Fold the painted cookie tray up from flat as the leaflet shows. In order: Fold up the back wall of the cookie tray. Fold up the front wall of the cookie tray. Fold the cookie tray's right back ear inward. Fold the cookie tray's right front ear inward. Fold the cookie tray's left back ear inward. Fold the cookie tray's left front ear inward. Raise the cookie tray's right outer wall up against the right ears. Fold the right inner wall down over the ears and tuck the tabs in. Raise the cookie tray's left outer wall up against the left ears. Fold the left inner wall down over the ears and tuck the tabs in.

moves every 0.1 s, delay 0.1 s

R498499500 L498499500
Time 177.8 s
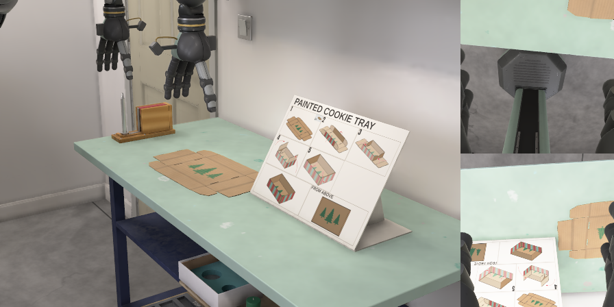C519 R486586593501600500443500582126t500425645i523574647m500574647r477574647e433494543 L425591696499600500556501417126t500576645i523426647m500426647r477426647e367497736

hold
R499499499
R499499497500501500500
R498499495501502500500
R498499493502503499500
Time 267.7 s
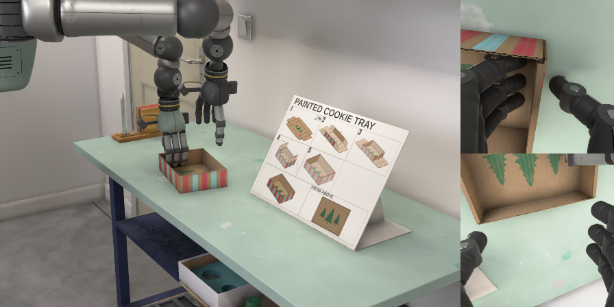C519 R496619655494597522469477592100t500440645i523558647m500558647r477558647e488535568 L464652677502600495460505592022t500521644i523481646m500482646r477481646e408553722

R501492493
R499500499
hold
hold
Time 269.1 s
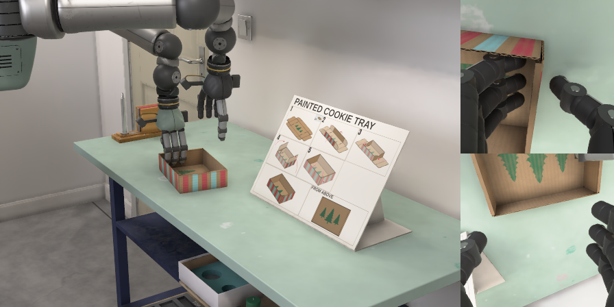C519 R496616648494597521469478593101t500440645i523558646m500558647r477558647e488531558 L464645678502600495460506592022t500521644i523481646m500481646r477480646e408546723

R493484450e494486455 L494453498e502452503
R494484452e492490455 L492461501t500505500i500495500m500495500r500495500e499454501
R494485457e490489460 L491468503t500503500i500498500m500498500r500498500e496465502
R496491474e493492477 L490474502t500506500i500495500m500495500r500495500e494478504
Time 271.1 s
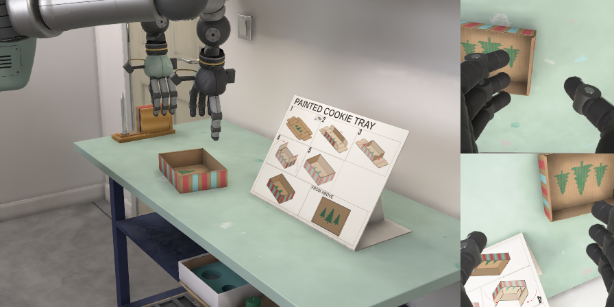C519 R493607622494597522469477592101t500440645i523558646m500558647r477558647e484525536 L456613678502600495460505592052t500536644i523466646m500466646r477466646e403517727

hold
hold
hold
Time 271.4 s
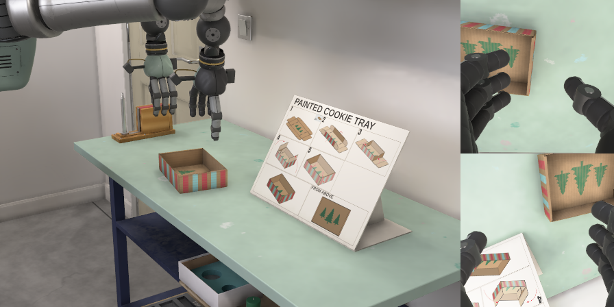C519 R493607622494597522469477592101t500440645i523558646m500558647r477558647e484525536 L456613678502600495460505592052t500536644i523466646m500466646r477466646e403517727

hold
hold
hold
hold
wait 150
done
